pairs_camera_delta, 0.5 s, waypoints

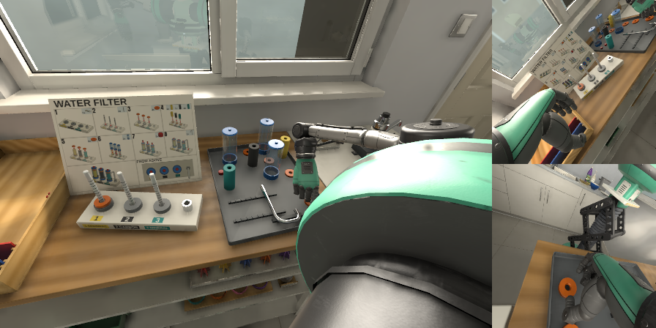R 215 113 686, 16 78 60, -16 62 -77, 31, tips 16 15 108, 16 79 108, 6 44 74, -10 40 66, -21 39 59. L -453 114 264, -4 77 64, -16 62 -76, 50, tips 15 -14 124, 21 -79 125, 4 -79 125, -12 -80 122, -27 -82 109. Base. Head -45 37. Camera 541, 5 -77 -64

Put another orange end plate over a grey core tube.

R: position x=+4 y=+20 z=+18 rotation rx=+0.7 ry=-0.1 rz=-0.9 grip=-1 thumb thumb_x=+0 thumb_y=+0 thumb_z=+0 index index_x=+0 index_y=+0 index_z=+0 middle middle_x=+0 middle_y=+0 middle_z=+0 ring ring_x=+0 ring_y=+0 ring_z=+0 little little_x=+0 little_y=+0 little_z=+0 | L: position x=+0 y=+0 z=+0 grip=+1 thumb thumb_x=+0 thumb_y=+0 thumb_z=+0 index index_x=+0 index_y=+0 index_z=+0 middle middle_x=+0 middle_y=-1 middle_z=+0 little little_x=+0 little_y=-1 little_z=+0 | base forward=+0 left=+0 turn_left=+0.0
